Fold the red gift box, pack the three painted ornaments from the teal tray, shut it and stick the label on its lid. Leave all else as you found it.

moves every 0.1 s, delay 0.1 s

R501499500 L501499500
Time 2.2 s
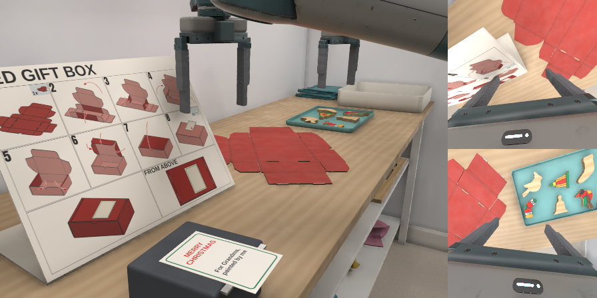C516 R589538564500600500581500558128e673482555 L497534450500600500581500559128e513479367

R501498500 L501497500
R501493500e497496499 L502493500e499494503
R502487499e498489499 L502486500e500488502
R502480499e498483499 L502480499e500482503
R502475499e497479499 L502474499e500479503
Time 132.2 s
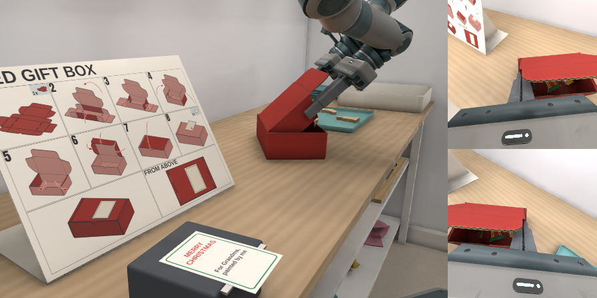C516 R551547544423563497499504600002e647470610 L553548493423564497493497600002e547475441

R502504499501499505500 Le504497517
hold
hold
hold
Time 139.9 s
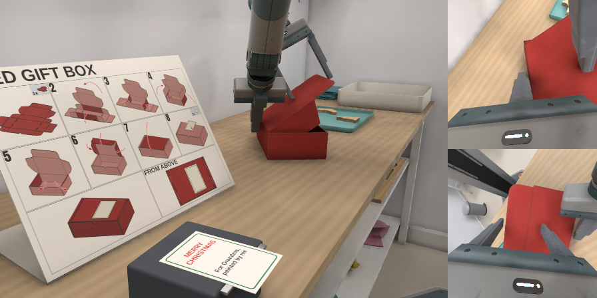C516 R560534520548585481413549497104e590434573 L522563523498581558600500505000e533453419

hold
L505499499
R501500500 L508498498
R499501500 L510498498
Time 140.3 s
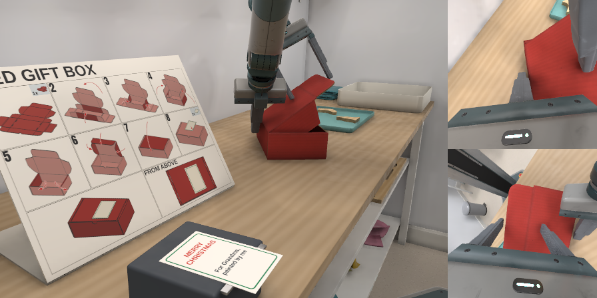C516 R560534520548585481413549497104e590434573 L523563523498581558600500504000e533454418

R496503500500499500500 L510498498501499501500
R495505499
R494505499
L504500500
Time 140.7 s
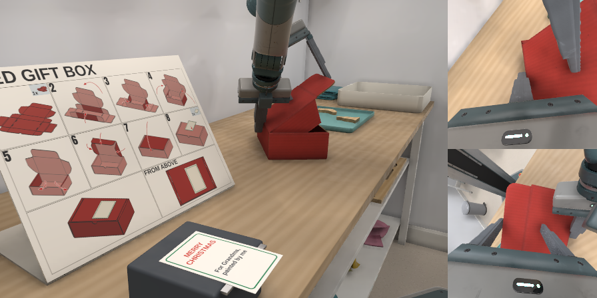C516 R559534520549585481413549496105e590435571 L525563522496581559600501506000e534457415

hold
R497503500 L504501501500501499500
hold
hold
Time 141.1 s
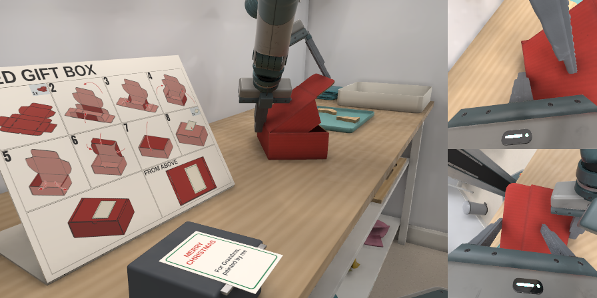C516 R559534520550585481413550496106e589436570 L525563522496581559600501506000e534457415

hold
L505500500
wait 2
R499505500500500508500
R501506499500500514500
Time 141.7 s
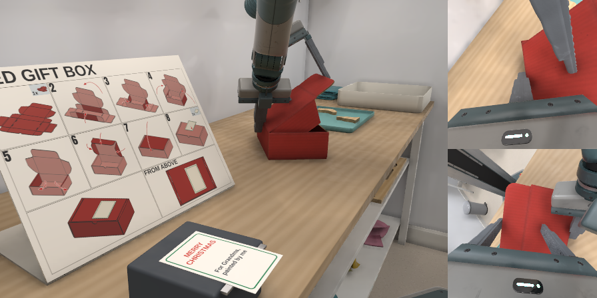C516 R559535520549585482413549496106e590435571 L525563522496581559600501505000e534456416

R502508499500500520500e513483527
R501509500499500522500e515481528
R501510500499500522500
R500512500498500522500
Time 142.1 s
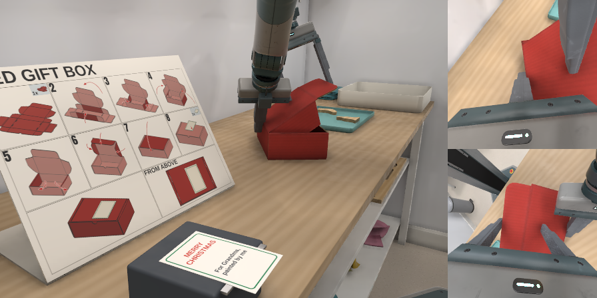C516 R560537519533592482406533495106e593430578 L525563522496581559600501505000e534456415

R498515500498500522500
R495516500498500523500e515502520
R489518499498500523500e515512518
R485519499498500523500e514519515
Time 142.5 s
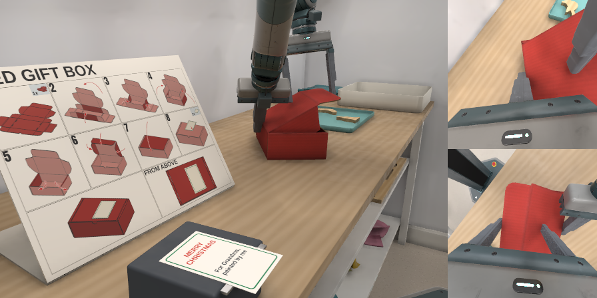C516 R561542520510598481401509495106e599427586 L524563522496581559600501506000e534456415

R482521498498500521500e510523509
R479524498499500517500
R477522499499500512500
R478518499499500507486
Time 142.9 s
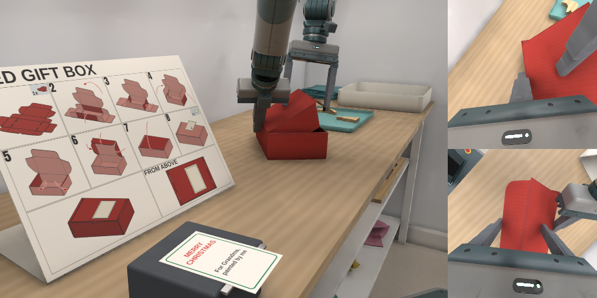C516 R555549519483596479402482495105e603435591 L524563522496581559600501505000e534456415

R484511500
hold
hold
R502503500
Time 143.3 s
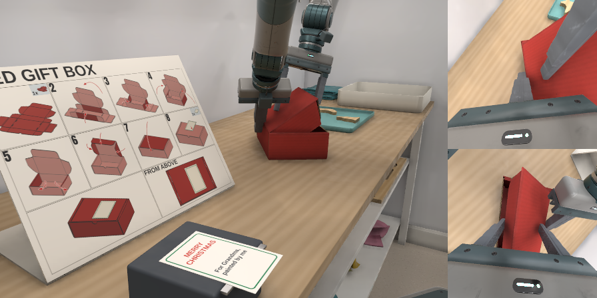C516 R549552519478595478403476495092e603437590 L525563522496581559600501505000e534456415

L504500500
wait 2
R503505500
R503508500500500499500
R503511500
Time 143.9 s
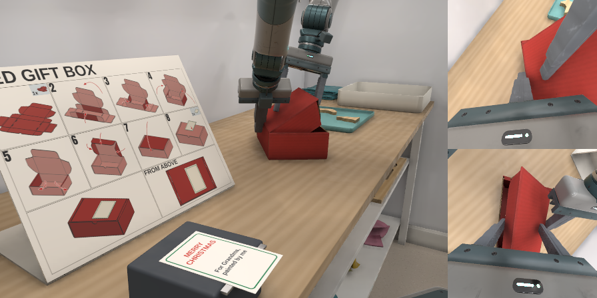C516 R549552519478595478403476495092e603437590 L525563522496581559600501505000e534456415

R504514501
R504515501500500496500
R505515501500500494500
hold
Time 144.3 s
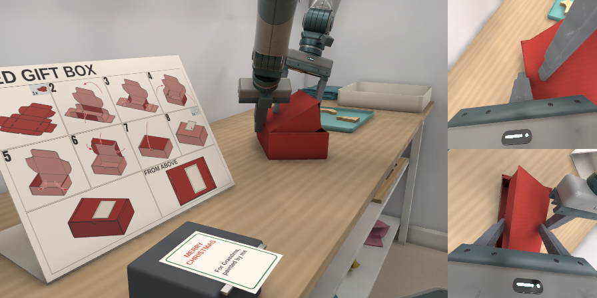C516 R549554519476595478403474495093e604440590 L525563522496581559600501505000e534456416

hold
R505510500
hold
hold
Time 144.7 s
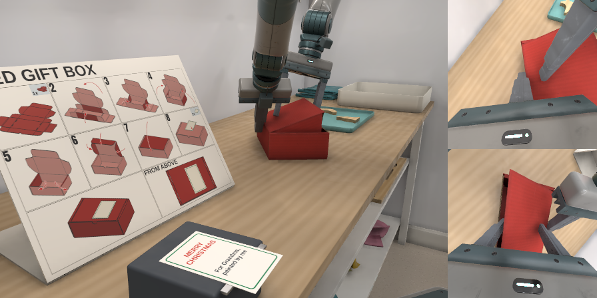C516 R549556519478595478403476495092e603440590 L525563522496581559600501505000e534456416

hold
R503504501501500492500e493502491
R504502501502500487500e492505489
R505501501502501484500
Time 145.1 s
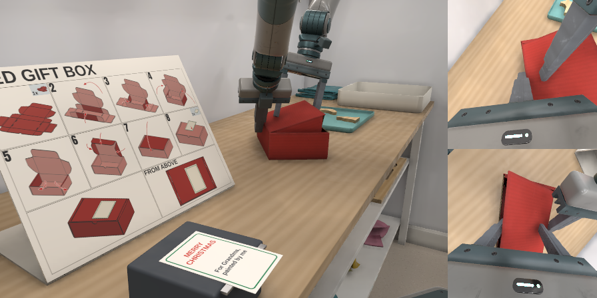C516 R549555519483596478402481494093e602440588 L525563522496581559600501505000e534456416

R507501501501501483505
R511504501501501483500
R514507501501500483521
R515510501501500486500
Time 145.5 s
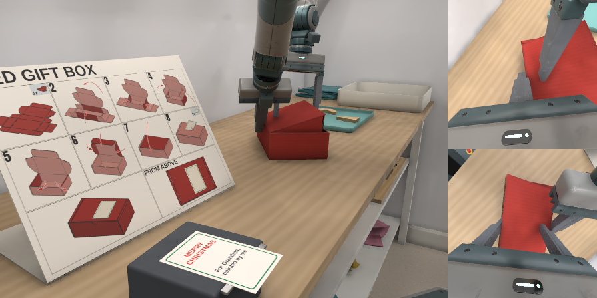C516 R552555520499598479400497494119e600441585 L525563522497581559600501505000e534456415

R510508500500500490504
R508507500
hold
hold
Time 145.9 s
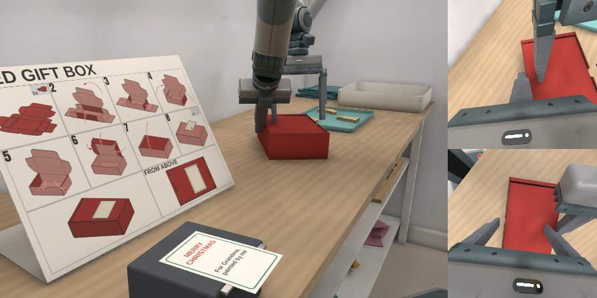C516 R553556520504598479400503494123e599442584 L525563522497581559600500505000e534456416

hold
hold
R506489500501501496500 L496492493
R507473501501504496488e498483502 L490483485500499500500
R504463503502514495500e499473505 L489471475
